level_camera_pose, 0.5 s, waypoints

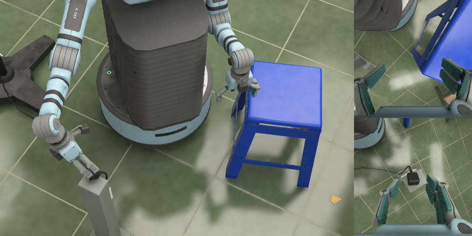R -274 1538 764, 35 94 -4, 53 -23 -81, 63. L 226 1669 1101, 0 100 0, 95 0 30, 120. Camera 2172, 1 86 52, 100 -1 0
R431885441535594496553477419063 L557917525500600500595500530120

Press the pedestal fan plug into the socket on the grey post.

R436894440537593498553477418056
